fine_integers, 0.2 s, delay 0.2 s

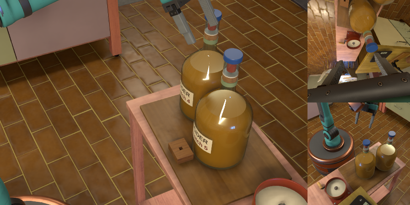R 593 -178 448, 10 -57 -82, 99 17 0, 80. Camera 9 -686 975, 46 54 -70, 75 -66 -1
59337,-17754,44822,16870,20053,-5320,7987

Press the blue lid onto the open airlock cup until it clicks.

done
